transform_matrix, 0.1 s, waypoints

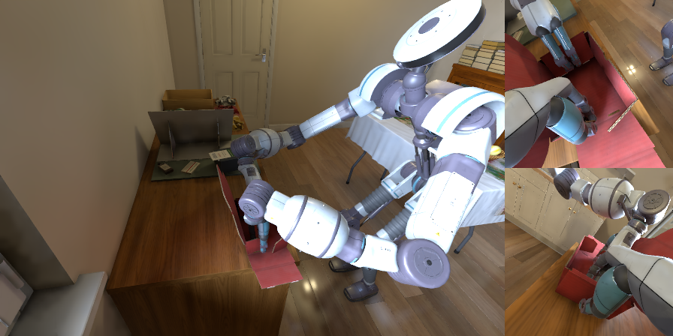R 720 27 40, -1 21 -98, 0 98 21, 45, tips 21 30 154, 30 95 155, 6 96 154. L 746 218 24, -8 39 -92, -5 92 39, 0, tips 25 -46 152, 32 -65 154, 6 -65 151. Base. Camera 926 737 726, -21 -80 -56, -97 23 4
right matrix: -1.000 0.003 -0.006 0.720 0.002 0.977 0.213 0.027 0.006 0.213 -0.977 0.040; gripper: 0.045; thumb: 0.021 0.030 0.154; index: 0.030 0.095 0.155; middle: 0.006 0.096 0.154
left matrix: -0.995 -0.054 -0.081 0.746 -0.082 0.919 0.385 0.218 0.054 0.390 -0.919 0.024; gripper: 0.000; thumb: 0.025 -0.046 0.152; index: 0.032 -0.065 0.154; middle: 0.006 -0.065 0.151
base: 0.000 0.000 0.000

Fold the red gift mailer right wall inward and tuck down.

right matrix: -1.000 0.003 -0.007 0.721 0.002 0.977 0.213 0.027 0.008 0.213 -0.977 0.038; gripper: 0.013; thumb: 0.024 0.054 0.146; index: 0.029 0.076 0.151; middle: 0.006 0.086 0.152
left matrix: -0.995 -0.038 -0.096 0.746 -0.075 0.902 0.425 0.222 0.070 0.430 -0.900 0.013; thumb: 0.025 -0.075 0.141; index: 0.028 -0.047 0.146; middle: 0.006 -0.063 0.150
